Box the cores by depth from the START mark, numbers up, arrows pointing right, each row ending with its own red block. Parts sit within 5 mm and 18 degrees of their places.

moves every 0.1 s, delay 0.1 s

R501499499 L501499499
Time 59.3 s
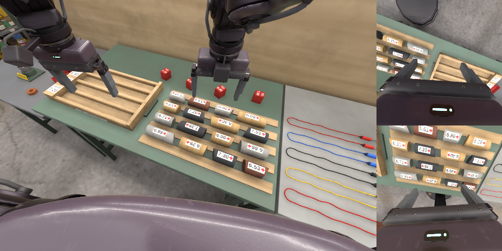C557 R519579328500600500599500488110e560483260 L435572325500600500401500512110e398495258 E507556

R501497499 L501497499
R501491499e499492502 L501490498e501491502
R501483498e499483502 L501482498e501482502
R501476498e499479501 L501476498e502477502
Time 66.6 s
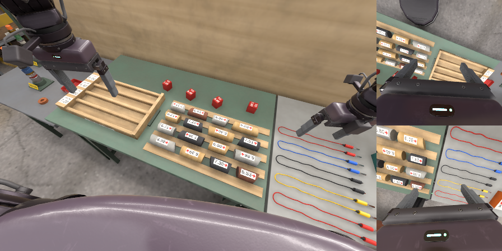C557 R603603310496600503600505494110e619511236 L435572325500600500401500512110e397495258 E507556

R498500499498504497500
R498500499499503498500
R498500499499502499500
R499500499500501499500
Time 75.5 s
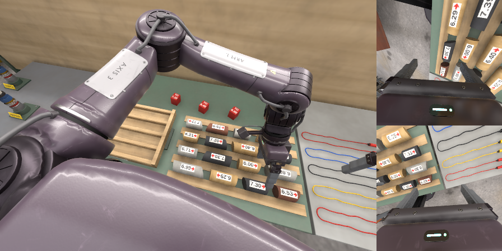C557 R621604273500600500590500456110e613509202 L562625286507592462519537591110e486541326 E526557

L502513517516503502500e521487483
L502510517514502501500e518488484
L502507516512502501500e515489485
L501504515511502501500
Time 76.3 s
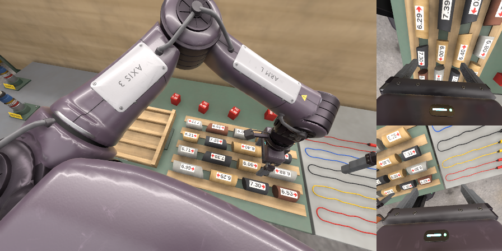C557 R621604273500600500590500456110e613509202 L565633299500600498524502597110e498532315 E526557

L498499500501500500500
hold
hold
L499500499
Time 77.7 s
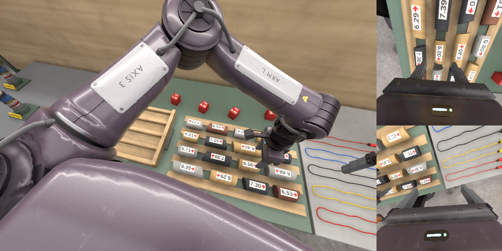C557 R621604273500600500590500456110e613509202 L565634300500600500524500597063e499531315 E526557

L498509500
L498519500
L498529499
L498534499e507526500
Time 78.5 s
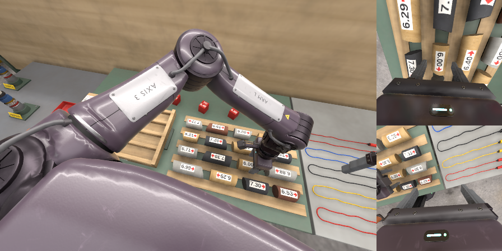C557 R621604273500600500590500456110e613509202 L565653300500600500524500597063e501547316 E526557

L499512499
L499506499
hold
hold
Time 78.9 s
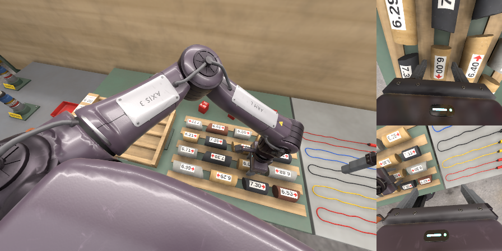C557 R621604273500600500590500456110e613509202 L565660300500600500524500597063e502552315 E526557

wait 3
L497498499
hold
hold
L498499499500500500467
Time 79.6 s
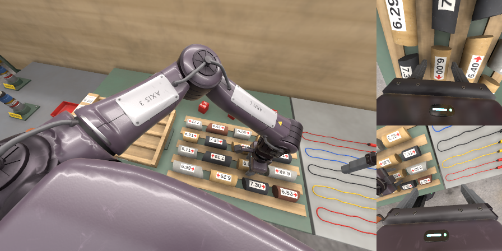C557 R621604273500600500590500456110e613509202 L565660300500600500524500597063e502552315 E526557

hold
hold
L499500500
hold
hold
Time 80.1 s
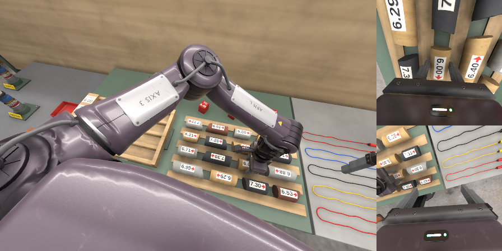C557 R621604273500600500590500456110e613509202 L565660300500600500524500597047e502552315 E526557

hold
L498495499
L498487499
L499472500
L498456500
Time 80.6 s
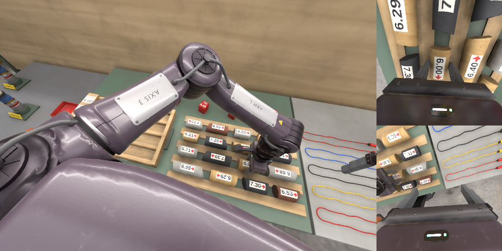C558 R621604273500600500590500456110e612509202 L564658300500600500524500597047e501551316 E526557

L492455502
L484465506e485476509
L473480512
L463492517
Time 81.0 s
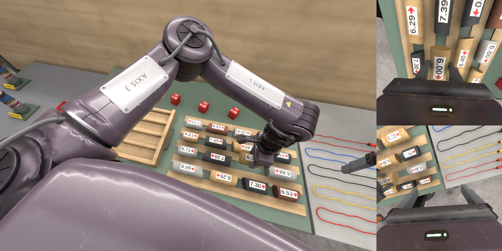C557 R621604273500600500590500456110e612509202 L561641301500600500524500597047e496540320 E526557

L455498520
L451499523e459493520
L450498523e456491517
L450498522e454493514
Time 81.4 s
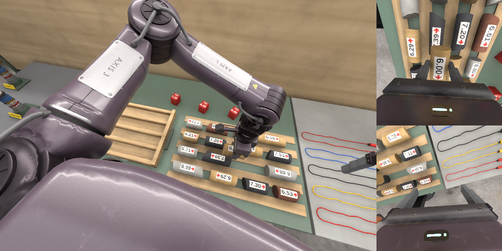C558 R621604273500600500590500456110e613509202 L543639310500600500524500597047e479537328 E526557

L449499522e455495510
L450498523e453495507
L450499523e452496504
L450499523e452497500
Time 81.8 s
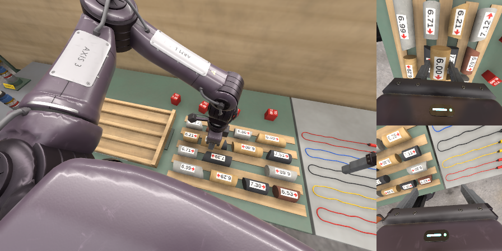C558 R621604273500600500590500456110e613509202 L521639320500600500524500597047e457534334 E526557

L450499523e451499497
L450498523
L450498522e448510491
L450499522e448514487
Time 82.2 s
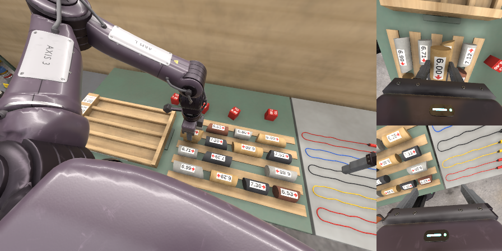C558 R621604273500600500590500456110e613509202 L500639331500600500524500597047e435533332 E526557

L449499523e451515483
L450498523
L450499523
L451499523
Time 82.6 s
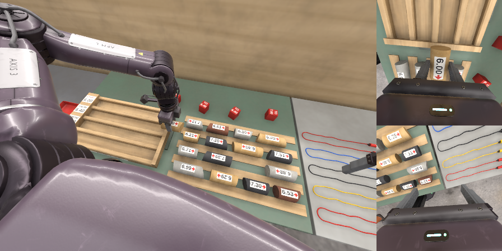C558 R621603273500600500590500456110e613509202 L478639341500600500524500597047e412539324 E526557

L451498523
L451498522
L451499522
L451498523
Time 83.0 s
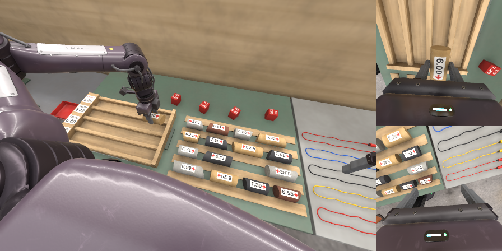C558 R621603273500600500590500456110e614509202 L456639351500600500524500597047e398544314 E526557

L451498523
L451498523
L451498522
L452498522
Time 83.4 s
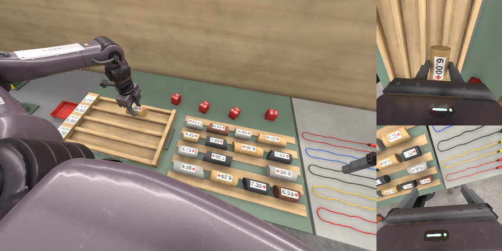C558 R621603273500600500590500456110e614509202 L434639362500600500524500597047e391548306 E526557

L452498523
L451498523
L452498523
L452498523
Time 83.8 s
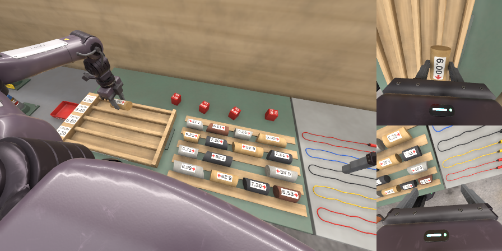C558 R621603273500600500590500456110e614509202 L412640372501600500524500597047e391549305 E526557

L453497522
L454497521
L459498519
L468499515
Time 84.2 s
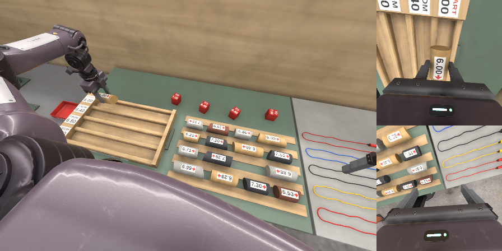C558 R621603273500600500590500456110e614509202 L391640382501600499524500597047e396548312 E526557

L480500509
L490500504
hold
hold
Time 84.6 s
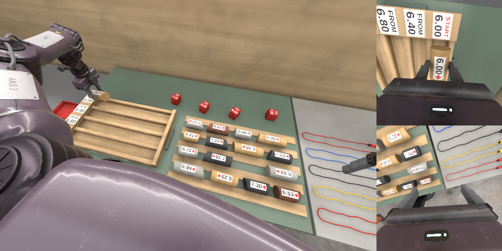C558 R621603273500600500590500456110e614509201 L381641387500600500524500597047e404550319 E526557

L500497497
hold
hold
hold
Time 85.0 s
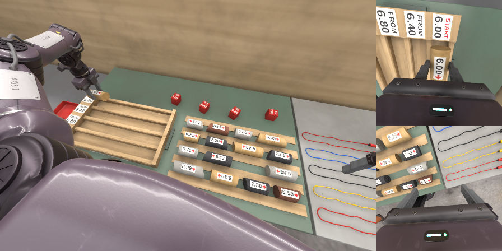C558 R621603273500600500590500456110e614509202 L380641387500600500524500597047e404550319 E526557

hold
L503497496
hold
hold
hold
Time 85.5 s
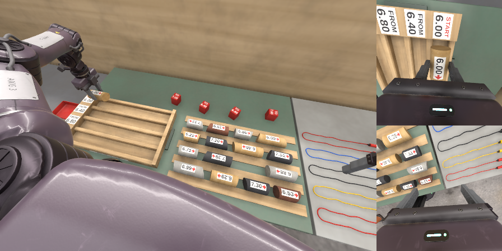C558 R621603273500600500590500456110e614509202 L381641387500600500524500597047e403550318 E526557

hold
L501504499
L501510499
L501515499501501500500
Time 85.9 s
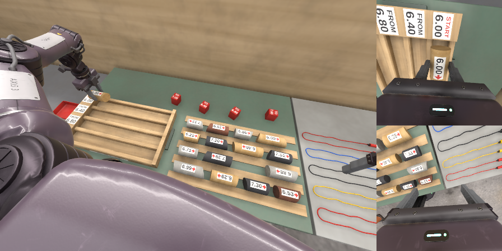C558 R621603273500600500590500456110e614509202 L381643387500600500524500597047e404550319 E526557

L501517498
L501518498
L500516498e510517507
L500512499e510515507
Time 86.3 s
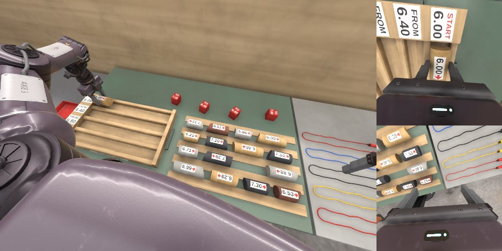C558 R621603273500600500590500456110e614509202 L381651387500600500525499597047e405554320 E526557

L499508498e508510506
L499504499e507507505
L498501498e506505505
L499500497e505504504
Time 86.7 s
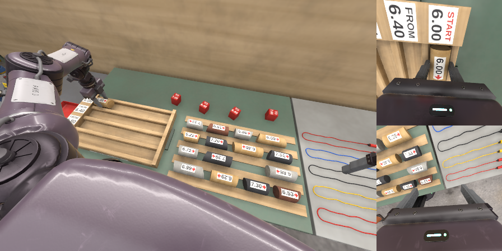C558 R621603273500600500590500456110e614509201 L380656387500600500525499597047e408559321 E526557

Le504503503
Le503502503
hold
hold
L501499498500500500516
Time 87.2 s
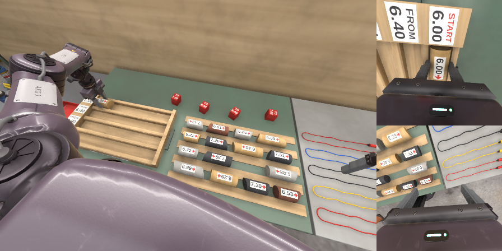C558 R621604273500600500590500456110e614509202 L380656388500600501525499597047e409560322 E526557

hold
hold
hold
hold
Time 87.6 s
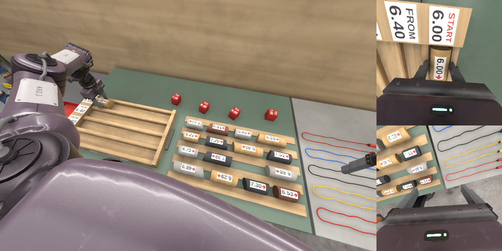C558 R621604273500600500590500456110e614509202 L380656388500600500525500597059e409561322 E526557

hold
L500498498
L501492498
L501483498
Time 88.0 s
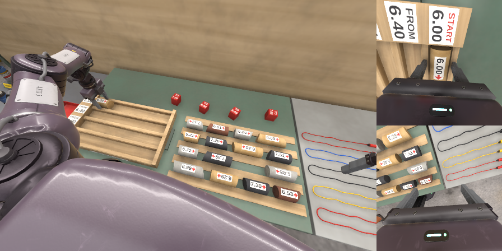C558 R621604273500600500590500456110e614509202 L380656388500600500525499597063e409561322 E526557

L502471498
L505464496
L515473494500499500500
L525487492
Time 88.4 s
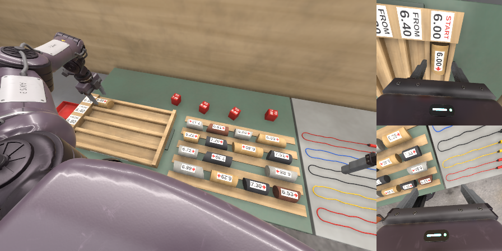C558 R621604273500600500590500456110e614509202 L381646387500600501525499597063e404554319 E526557

L537495490
L546497488500499500500
L552498487e492496492
L554499486500499500500e497496497
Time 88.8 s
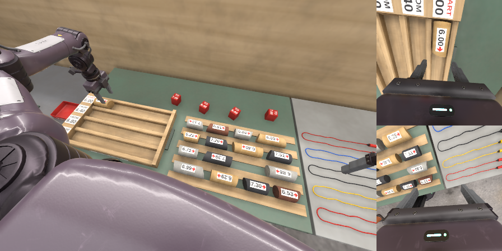C558 R621604273500600500590500456110e614509202 L396642384500600501523499597063e397551313 E526557

L555499486e501497501
L554499485499499499500
L554499486
L553499486500499500500
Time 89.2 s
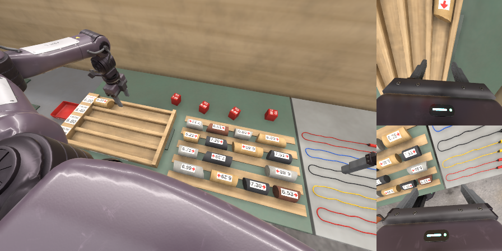C558 R621604273500600500590500456110e614509202 L420642379500600501522499598063e396550312 E526557

L553499486500498500500
L554499486
L553499486e520497517
L553499486500499499500e523496518
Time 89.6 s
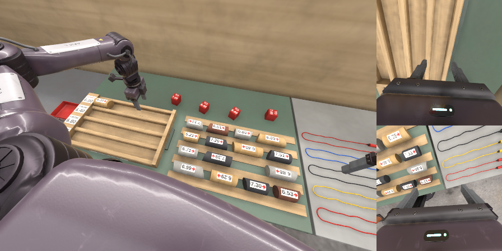C558 R621604273500600500590500456110e614509202 L443642373500600500520500598063e401550317 E526557

L553499486
L553499486500499500500
L553499486500499500500
L554499486500499500500e536496519
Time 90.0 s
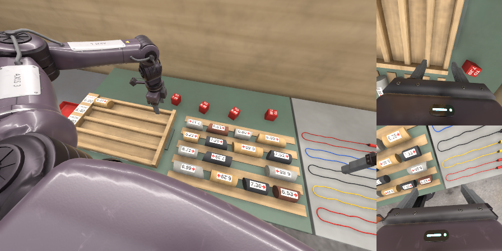C558 R621604273500600500590500456110e614509202 L467642367500600500518500598063e411549325 E526557

L553499487500499500500e540491518
L553498487500499500500e543495516
L553499487500499499500e544498513
L552500486500499499500e547495510
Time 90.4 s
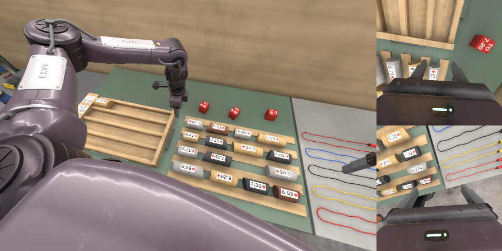C558 R621604273500600500590500456110e613509202 L491642362500600500517500599063e428547332 E526557

L552499486500499500500e550494507
L552499487500499500500
L552499487500499500500
L552499487500499499500
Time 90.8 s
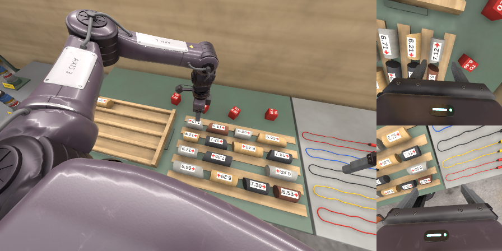C558 R621603273500600500590500456110e613509202 L514641356500600500515500599063e449545336 E526557

L552500487500499499500e552501493
L552502487e555497488
L552504487501499499500e554503484
L548506487e551511479
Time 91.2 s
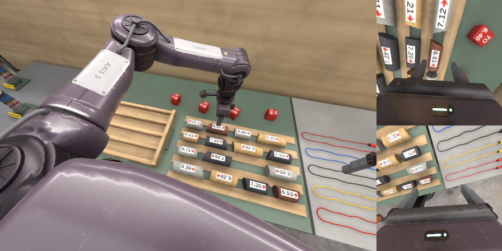C558 R621603273500600500590500456110e613509202 L538642351500600500514500599063e471546333 E526557

Re500499504 L540507490500499500500e545512479
L530505493
L518503495
L506503496
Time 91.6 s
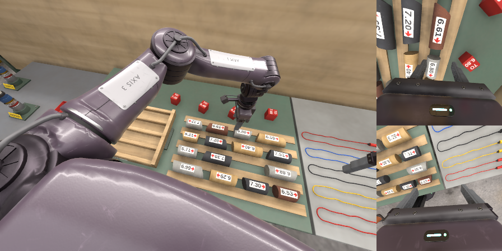C558 R621603273500600500590500456110e612509202 L557645347500600500512500599063e490550324 E526557

L501500499
hold
hold
hold
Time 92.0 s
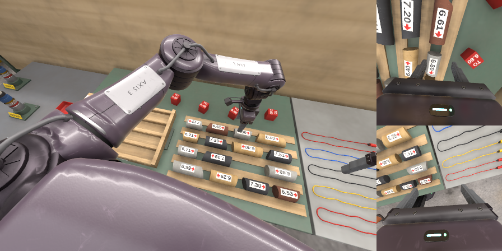C558 R621604273500600500590500456110e613509202 L559646346500600500512500599063e493551323 E526557

hold
hold
L496499501
L495499501
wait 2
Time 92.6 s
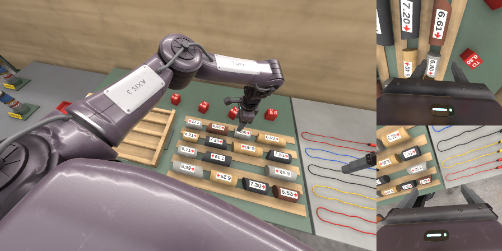C558 R621604273500600500590500456110e613509202 L558646346500600500512500599063e492551323 E526557

L498500499
hold
B501498498
B503489491
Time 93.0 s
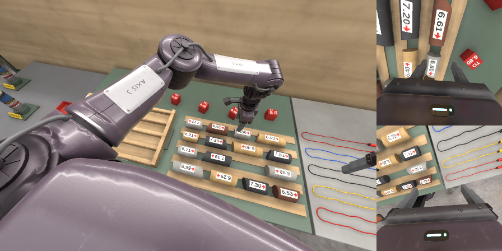C558 R621604273500600500590500456110e613509202 L558646346500600500512500599063e492551323 E526557

L499499499 B507476480
B510464471
B511459467
B511460468
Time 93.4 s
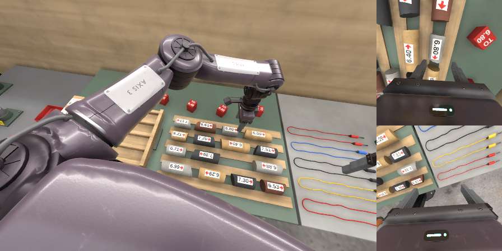C558 R622603273501600500590499456110e612509203 L560646346500600500512500599063e490551323 E526557

B509469474
L493497500500499499500 B505482485
hold
hold
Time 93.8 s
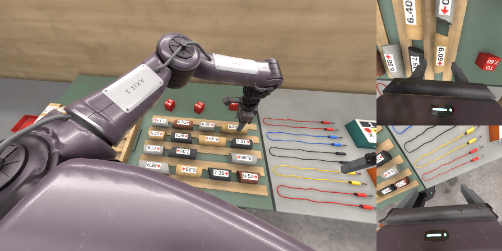C557 R619604274499600501590501456110e609509203 L556646347499600500512500599063e487551325 E526557

hold
hold
L505501497
hold
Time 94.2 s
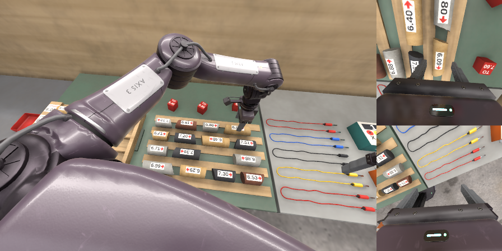C558 R621603273500600500590500456110e614508202 L559646346500600500512500599063e493551323 E526557

hold
hold
hold
hold
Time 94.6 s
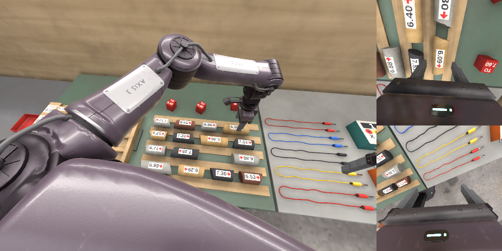C558 R620604273500600500590500456110e612509202 L558646346500600500512500599063e491551323 E526557

L499507499
L500516499
L499521499
L498523499
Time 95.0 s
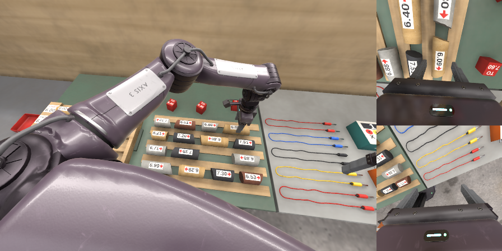C558 R621604273500600500590500456110e613509202 L559651347500600500511500599063e493553323 E526557

L498520500
L498515500
L498509499
L498504499
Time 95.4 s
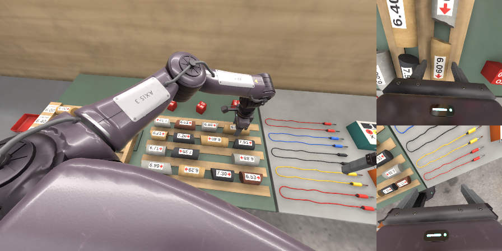C558 R621604273500600500590500456110e613509202 L558659347500600500511500599063e495559321 E526557

L498501499
L498500499
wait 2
L498499499500500500467
hold
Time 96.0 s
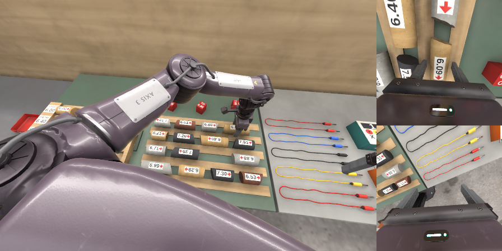C558 R621604273500600500590500456110e613509202 L559660347500600500512500599063e495560320 E526557

hold
hold
hold
hold
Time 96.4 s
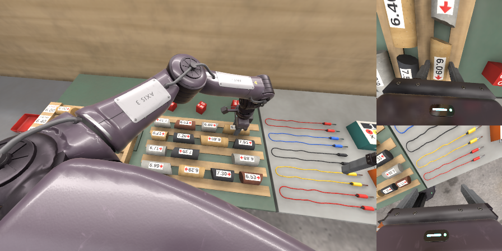C558 R621604273500600500590500456110e613509202 L558660347500600500512500599047e495560320 E526557

L498498499
L498493499
L498484499
L498467500
L496453499
